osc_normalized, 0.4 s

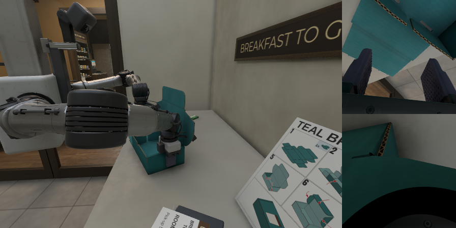R 495 -291 29, 1 0 -100, 13 -99 0, 9. L 435 -7 112, 0 0 -100, -83 -56 0, 71. Base. Camera 322 -816 408, 31 90 -30, 94 -33 -2

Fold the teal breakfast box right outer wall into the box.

[0.000, 0.000, 0.000, 0.000, 0.000, 0.000, 0.90, -0.023, 0.271, -0.098, 0.011, 0.002, 0.427, 0.14, 0.000, 0.000, 0.000]
